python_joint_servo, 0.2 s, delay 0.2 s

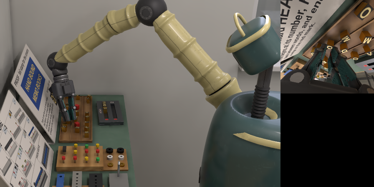R joints 136 11 -6 85 13 -74 29, 763 -311 50, -32 34 -88, -73 -68 0, 16. Torso joints 443. Base. Camera 214 1326 997, 14 -89 -43, -98 -18 5
arm.servo_j([2.376, 0.189, -0.111, 1.483, 0.227, -1.290, 0.509])
arm.gripper.move(0.016)
torso.move(0.443)
base.move(0.000, 0.000, 0.000)

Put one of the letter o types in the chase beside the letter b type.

arm.servo_j([2.413, 0.187, -0.120, 1.483, 0.225, -1.325, 0.524])
arm.gripper.move(0.000)
